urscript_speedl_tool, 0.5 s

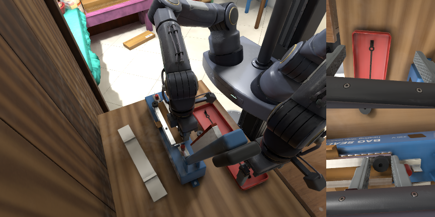R 12 564 363, 0 100 1, 36 1 -93, 33. L 207 533 207, 0 100 0, -94 0 -35, 110. Base. Camera 666, -8 76 64, 99 10 0

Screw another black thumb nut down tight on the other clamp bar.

speedl(in_tool([0.001, 0.000, -0.001, 0.00, -0.01, -1.13]), a=5) # right
rq_move(227) # right
speedl(in_tool([0.000, 0.000, 0.000, 0.00, 0.00, 0.00]), a=5) # left
rq_move(0) # left
set_base([0.000, 0.000, 0.000])
